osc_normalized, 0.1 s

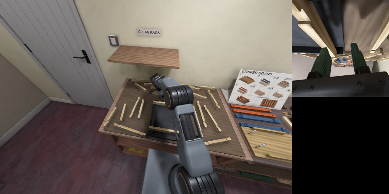R 580 121 904, -9 -55 -83, 98 8 -15, 42. Base. Camera 17 182 1506, 66 13 -74, 20 -98 0

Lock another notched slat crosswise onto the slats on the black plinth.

[0.116, -0.003, -0.039, 0.105, -0.039, 0.019, 0.12, 0.000, 0.000, 0.000]
